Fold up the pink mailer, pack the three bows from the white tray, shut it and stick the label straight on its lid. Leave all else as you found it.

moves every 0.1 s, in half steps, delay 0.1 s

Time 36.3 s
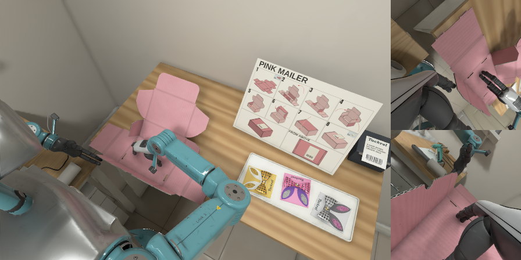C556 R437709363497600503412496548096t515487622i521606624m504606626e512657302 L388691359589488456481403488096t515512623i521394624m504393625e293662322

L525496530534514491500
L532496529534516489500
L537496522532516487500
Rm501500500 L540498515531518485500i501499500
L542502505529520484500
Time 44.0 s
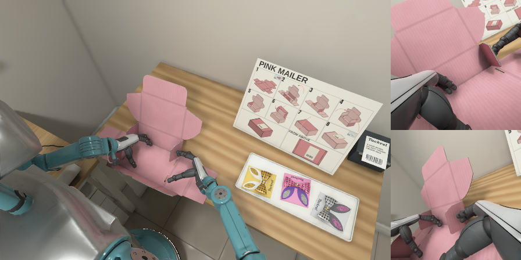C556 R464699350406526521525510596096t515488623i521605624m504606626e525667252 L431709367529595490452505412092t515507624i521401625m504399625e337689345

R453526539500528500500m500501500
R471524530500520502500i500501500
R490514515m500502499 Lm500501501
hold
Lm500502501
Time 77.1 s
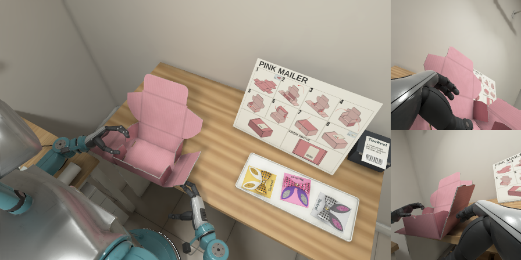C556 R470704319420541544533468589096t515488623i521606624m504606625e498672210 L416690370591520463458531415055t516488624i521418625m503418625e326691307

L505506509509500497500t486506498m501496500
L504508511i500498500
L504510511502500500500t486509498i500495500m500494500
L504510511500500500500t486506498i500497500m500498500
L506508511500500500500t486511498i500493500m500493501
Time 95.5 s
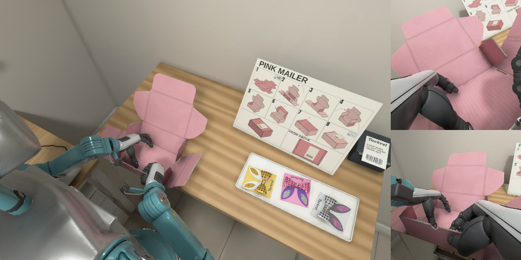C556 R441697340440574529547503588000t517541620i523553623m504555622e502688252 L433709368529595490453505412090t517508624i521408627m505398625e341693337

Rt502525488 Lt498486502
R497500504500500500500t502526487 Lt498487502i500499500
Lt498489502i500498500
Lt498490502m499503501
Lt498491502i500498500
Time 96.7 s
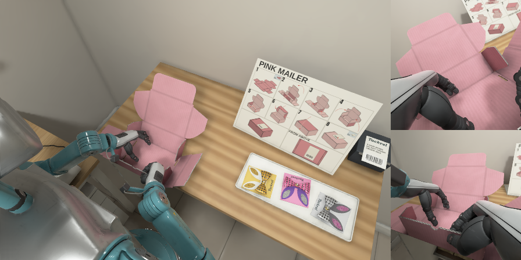C556 R441696341440574530547503588000t517541621i521552624m505554624e502688252 L432699368531594489453505412052t516480627i520418628m504408626e342692341

L477454504484502473500t499523498i501486497m500502499
R500504500 L473462506483502469500t499519499i501491498m500506499
L471466505481502467500t500497499i501508499m500512500
L469470505481502465500t500489500i500512500m500511500
Rt504525487i499481490m500492496 L467474505481502465500i500506500m500502500
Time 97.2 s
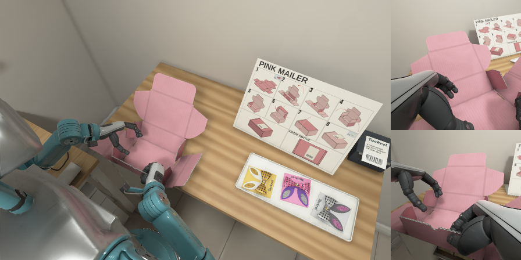C556 R441697341440574530547503588000t517541621i521552624m505554624e502688252 L426687369554580475453504412058t515490624i521415625m504418625e328689337

L457482503483502465500t501477497i499514499m500506499
L445492503483504465500t500499500i500503500m500502500
L429502503485504465500t500493499i500507500m500506500e410452431
L416512503487502466500t499509501i500497501m500500501e415444423
L421520501489502468500e439454429
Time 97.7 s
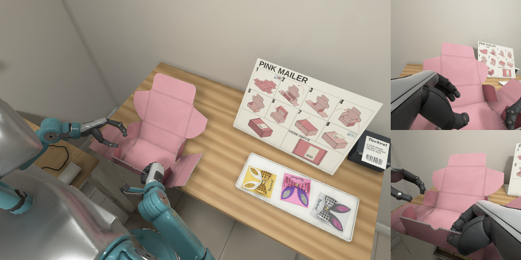C556 R441696341440574530547503588000t517541621i520552623m504554624e502688252 L412683369575555463452506412037t515477624i521426625m504425625e307679321

L453516501i500497500e472476459
L486506502497500493500e494496485
Le500500498
hold
hold
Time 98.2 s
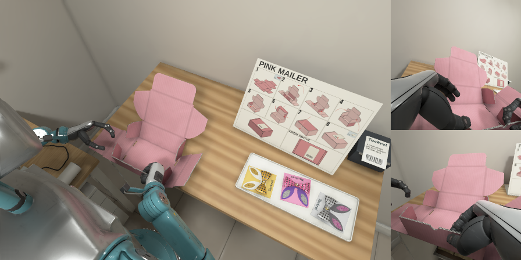C556 R440696341440574530547503588000t517540621i520552623m504554624e502688252 L404685370581544461453508412044t515483625i521423625m504424626e303676316

R500500500500500500500 L500500500500500500500
hold
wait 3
R498502500 L480508499497500493500
R496502497498500502500 L460520496496500487500t500499500i500501500
L455538491496500485500
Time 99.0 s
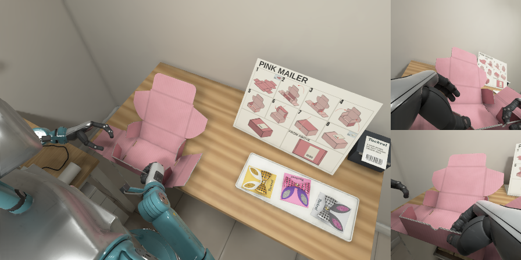C556 R440696341440574530547502588000t517541621i520552623m504554624e502688252 L401686369582541460453509412044t515483625i521423625m504424626e303675314

R496502499498500500500 L461552488496500487500
L470566483
L481570479
L490546484
hold
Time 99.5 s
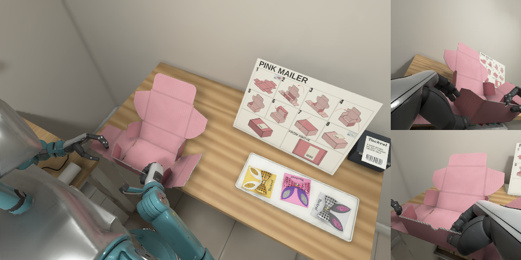C556 R440696341440574529547503588000t517540621i520552623m504554624e502688252 L393701365585534459454510412043t515482625i521424625m504424626e309679300

L500502500
hold
R500502500
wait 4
L519500495t500503500i500497500m500498500
L540502488
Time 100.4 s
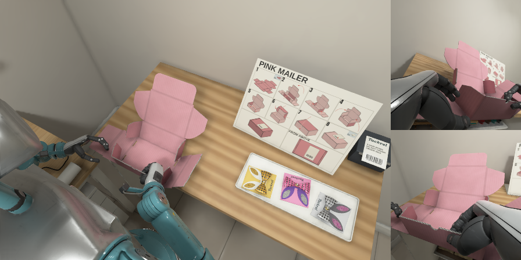C556 R440696341440574529547503588000t517540621i520552623m504554624e502688252 L393701365585534459454510412043t515482625i521424625m504424626e309679300

L549504486t500508500i500492500m500493500
L547502487t500499500i500501500m500501500
L540500492i500503500
L532500493
L525500496
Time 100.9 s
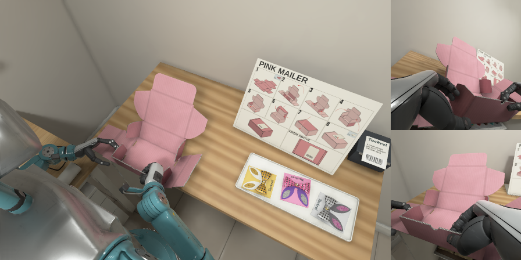C556 R440696341440574529547503588000t517540621i520552623m504554624e502688252 L405702362585534459454510412046t515484625i521423625m504423626e312682302

L523500496i500501500
L521500495i500501500
L519498495t500497500i500503500m500503500
L517498493t500495500i500505500m500505500
L516500490t500495500i500505500m500505500
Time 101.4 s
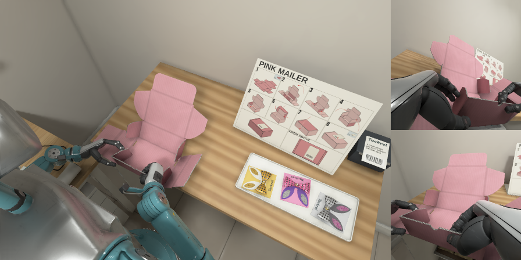C556 R440696341440574529547503588000t517540621i520552623m504554624e502688252 L411701360585534459454510412040t515481625i521426625m504425626e314684303

L514500488t500495500i500499500m500505500
L512500488500502500500t501494499i500503499m500501499
L510500487m500500499
L508500487t500495498i500506499m500502499
L508500489t500497499
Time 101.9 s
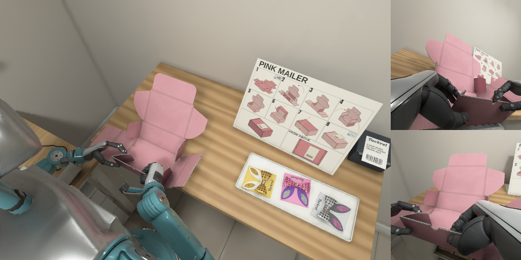C556 R440696341440574529547503588000t517540621i520552623m504554624e502688252 L414701357584534459453510412029t516473624i521430624m504429625e315684302

L506500489i500503500
L506498489t500499500i500502500
L506498491t500498500m500501500
L503500494i500502500m500501500
Lt500497500i500503500m500502500
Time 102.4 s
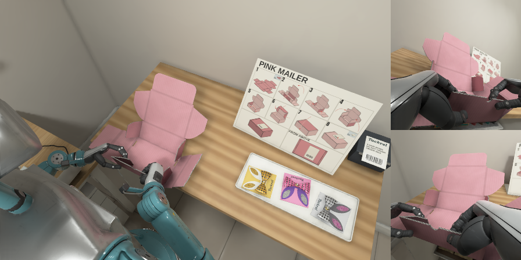C556 R440696340440574529547503588000t517540621i520552623m504554624e502688252 L415701355584534459453510412023t516471623i521433624m504432624e315684300

Lt500496500i500504500m500502500
L498500502t500496499m500502500
L487502516t499500500i500501500m499500500
L473502530t500505501i500497500m500498501
L458502532t499514502i500489501m500491501
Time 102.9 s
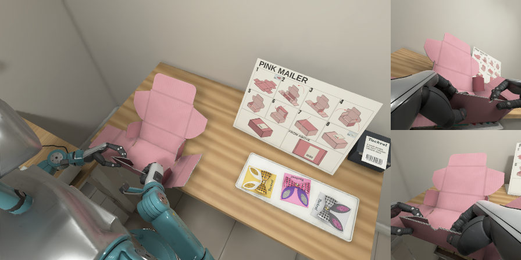C556 R440696340440574529547503588000t517540621i520552623m504554624e502688252 L413701357584534458453510412019t515468623i521435625m504434624e315684301

L449502526t500507501i500495501m500497501
L449500528t500510500i500492500m500493500
L455498539t500499500i500502500m500502500
L472492560498506500500
L490490575494512501500
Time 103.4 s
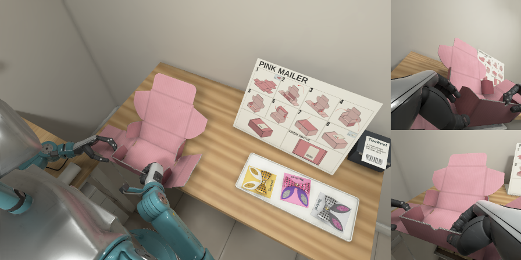C556 R440696340440574529547503588000t517540621i520552623m504554624e502688252 L401701368584534457452510413034t515478624i521428626m504429625e311682308

Rt504525488 L508494576489522504500
L521502568485530506500
L528504565483532505500
L530504564483534505500
L530504564483534505500
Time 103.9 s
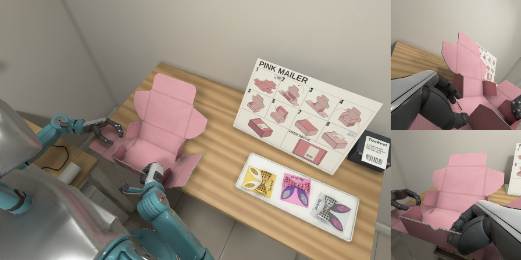C556 R440696340440574529547503588000t517540622i520552623m504554624e502688252 L405701385568529432430497429031t515476624i521430626m504430625e319683340

L527502561485530506500
L518500537491518505500
L506500513
hold
L500500500502500500500
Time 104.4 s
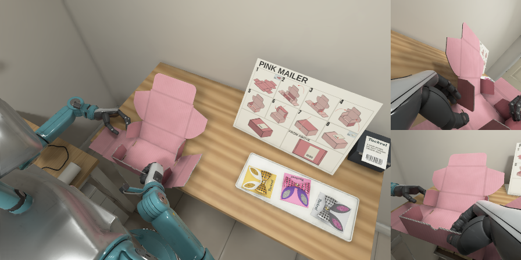C556 R440696340440574529547503588000t517540622i520552623m504554624e502688252 L409701393556525421421490440031t515476624i521430626m504430625e329681354

hold
L502500498
L511494482500496500500
L522488465500490500500
L529486458500486500500
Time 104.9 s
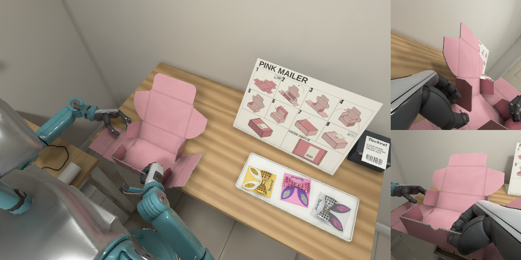C556 R440696340440574529547503588000t517540622i520552623m504554624e502688252 L411700389558526423422490438031t515476624i521430626m504430625e327682350

L535490461500482500500
L540498466500476500500
L543504471498472500500
L544510479498470500500
L539512486500472500500i501500500
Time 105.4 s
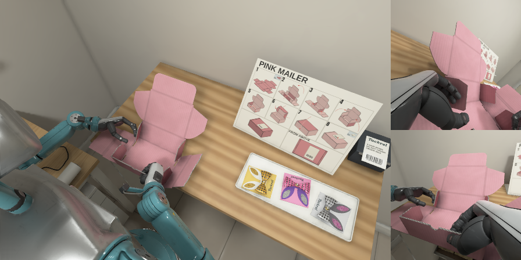C556 R440696340440574529547503588000t517540622i520552623m504554624e502688252 L421699382572526436436489424031t515476624i521430626m504430625e324685341

L530512493500480498500
L519508497500490498500
L510506500500496500500
hold
L500500500
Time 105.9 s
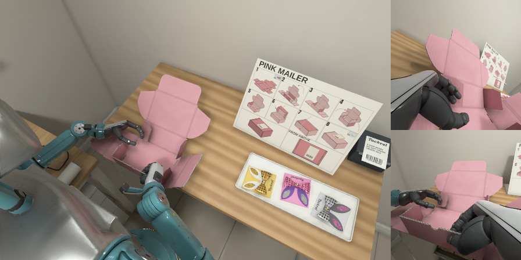C556 R440696340440574529547503588000t517540622i520552623m504554624e502688252 L427701381580526446446490416031t515476624i522430626m504430625e325688335

L496498501500502500500
L478490509500516500500
L458482520500528500500
L448478532500532500500
L451480539498526500500t500503500i499497500m500497500
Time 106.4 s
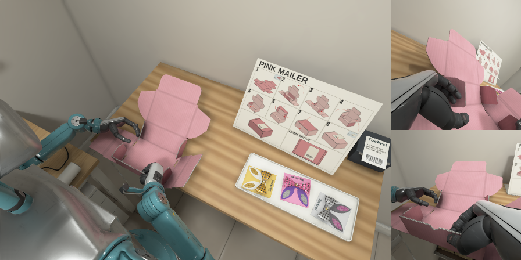C556 R440696340440574529547503588000t517540622i520552623m504554624e502688252 L419698384570526433433490426031t515476624i522430626m504430625e324685342

L460474536496512497500t500508500i499492500m500492500
L471466530494498497500t500514500i500487500m500487500
L481454517490484496500t500513500i500487500m500487500
L491444507487472494500
L502444500487466494500
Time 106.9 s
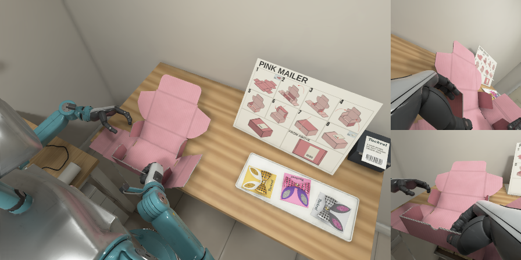C556 R440696340440574529547503588000t517540622i520552623m504554624e502688252 L412687391575519436437487423059t515490624i521416626m504416625e319681344

L516450501487466492500e470492475
L538470500489474492500e491500491
L555494497493482495500e516510501
L551516498496490497500e528518501
L535528500
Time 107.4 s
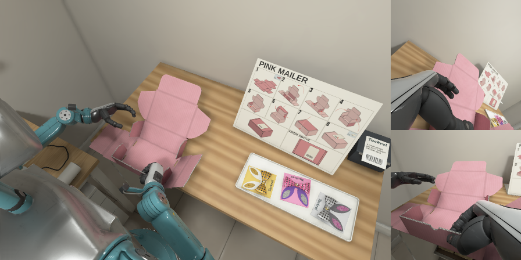C556 R440696340440574529547503588000t517540622i520552623m504554624e502688252 L423681391587510452454483413062t515492624i521415626m504415625e319682341

L516522501
hold
L500502500
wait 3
L507516509
L514532516498502500500
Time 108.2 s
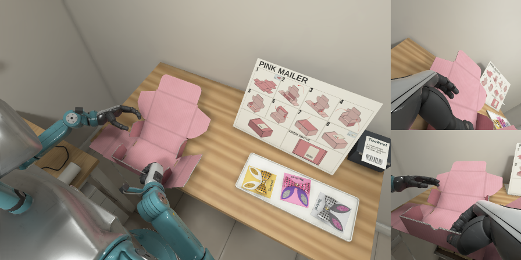C556 R440696340440574529547503588000t517540622i520552623m504554624e502688252 L425684391587510452454483413062t515492624i521415626m504415625e321684341

L511532508
L501524492
L491508478502500500500
L486494471506500499500
L483490467509500495500
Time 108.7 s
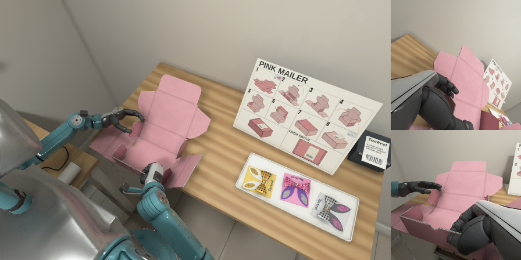C556 R440696340440574529547503588000t517540622i520552623m504554624e502688252 L425690390587510451453483413062t515492624i521415626m504414625e323686338

L481492467509500495500
L481494467509500495500
L481496465507500495500
L481500465505500497500m499501500
L481502465505500497500
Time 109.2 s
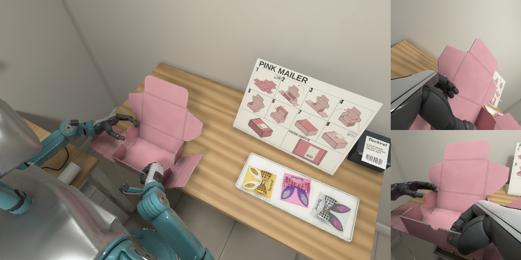C556 R440696340440574529547503588000t517540622i520552623m504554624e502688252 L420688381587510452453492412063t515492624i521415626m505414625e318686328

L483504467507502497500m499502500
L486508471509502497500
L493510481512500498500
L500510490514500498500
L503508494516500501500
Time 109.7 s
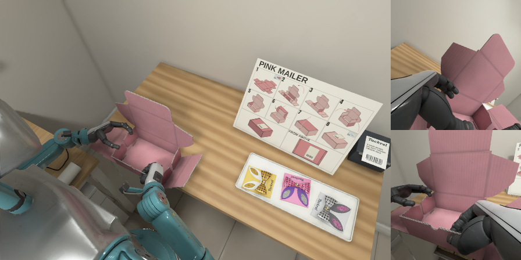C556 R440696340440574529547503588000t517540622i520552623m504554624e502688252 L417689374587512453453500412062t515492624i521415626m504414625e317686321

L503508494518500501500
L503510494518500501500
L503510496516500501500
hold
L500506498504500501500t497501500
